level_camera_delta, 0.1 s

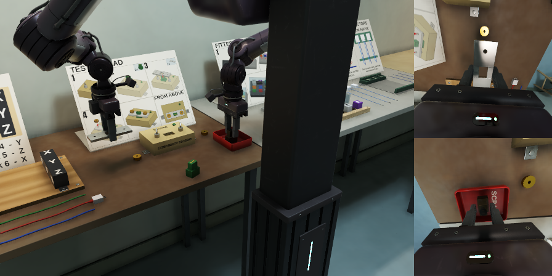R 80 559 1189, 0 100 0, -55 0 84, 31. L -299 485 1026, 0 100 0, 55 0 -84, 41. Base. Camera 602, -1 44 90, 100 1 0

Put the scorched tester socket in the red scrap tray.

R500500500500500500511 L500500500500500500490 B500500500
